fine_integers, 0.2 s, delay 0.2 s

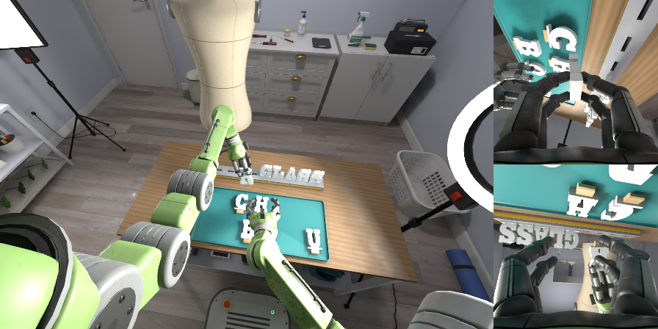R 464 -7 119, 86 4 -51, -12 99 -11, 66, tips 18 -40 147, 18 42 147, -18 39 147, -18 -39 147. L 592 81 156, -22 -36 -91, 97 5 -25, 9, tips 18 11 145, 18 -14 145, -18 -14 145, -18 11 145. Base. Camera 107 10 838, 60 8 -79, 14 -99 0
46399,-652,11880,-1911,21026,-515,6622,1839,-4041,14674,1842,4181,14694,-1842,3895,14670,-1842,-3863,14666,59248,8062,15581,20140,22174,-6477,907,1821,1112,14511,1842,-1395,14546,-1842,-1430,14505,-1842,1074,14547,0,0,0

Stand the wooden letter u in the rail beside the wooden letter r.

43147,-10535,9531,-1399,25229,-372,6475,1839,-4045,14647,1842,4113,14692,-1842,3938,14676,-1842,-3946,14660,63838,7241,14564,20424,21346,-3713,0,1828,-1927,12538,1842,2950,11416,-1842,2897,11495,-1842,-3263,11308,-11,-14,0
